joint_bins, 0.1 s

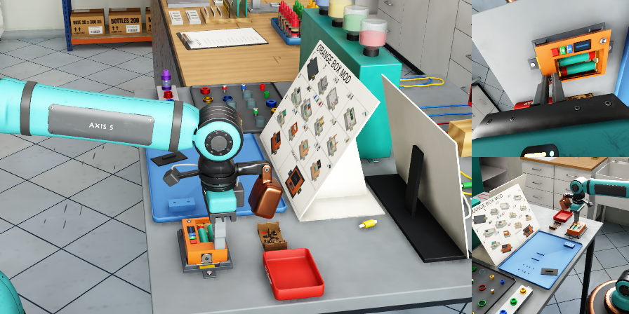R joints 4 -19 118 0 81 -7, 458 -28 53, 0 0 -100, -5 100 0, 8. Camera 355 -1066 756, 11 89 -45, 99 -12 1

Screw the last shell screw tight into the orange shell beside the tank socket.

128 128 128 128 128 170 0
